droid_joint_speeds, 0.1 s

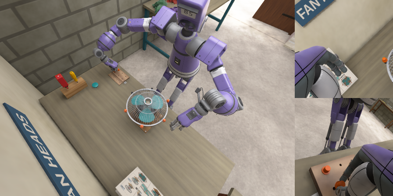R joints 74 67 -84 68 117 -86 -133, 348 -417 50, 0 0 -100, -58 82 0, 2, tips 15 33 124, 16 57 125, 7 43 65, -10 42 57. L joints 56 62 -8 115 69 -87 14, 478 320 359, 10 -3 -99, -96 25 -10, 64, tips 15 -7 124, 24 -86 125, 7 -87 125, -10 -40 66. Torso joints 492. Base. Camera 806 340 1040, -41 -30 -86, -70 71 8

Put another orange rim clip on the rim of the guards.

[0.00, 0.02, 0.12, 0.34, 0.14, 0.37, 0.82, 1.00, 0.000, 0.000, 0.000, 0.000, 0.000, 0.000, 0.000, 0.011, -0.007, 0.000, 0.010, -0.010, 0.00, 0.00, 0.00, 0.00, 0.00, 0.00, 0.00, 0.33, 0.000, 0.000, 0.000, 0.000, 0.000, 0.000, 0.000, 0.000, 0.000, 0.000, 0.000, 0.000, 0.000, 0.000, 0.000, 0.00]
